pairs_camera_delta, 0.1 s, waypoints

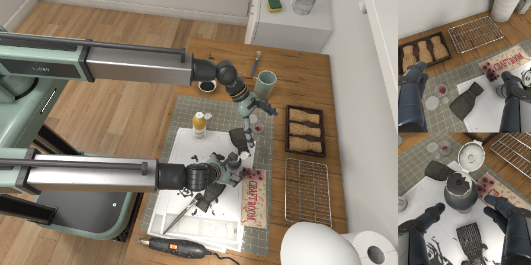R 109 123 805, 48 2 88, 63 69 -36, 69, tips 0 -44 145, 12 42 147, -12 42 147. L 221 -18 796, 58 66 48, -58 74 -32, 126, tips 0 75 145, 12 -74 147, -12 -74 147. Camera 875, 0 -47 -88

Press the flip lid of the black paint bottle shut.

R: position x=+14 y=-8 z=+11 rotation rx=+0.5 ry=-0.1 rz=-0.3 grip=-9 thumb thumb_x=+0 thumb_y=+5 thumb_z=+0 index index_x=+0 index_y=-5 index_z=+0 middle middle_x=+0 middle_y=-5 middle_z=+0 | L: position x=+2 y=+9 z=+4 thumb thumb_x=+0 thumb_y=+0 thumb_z=+0
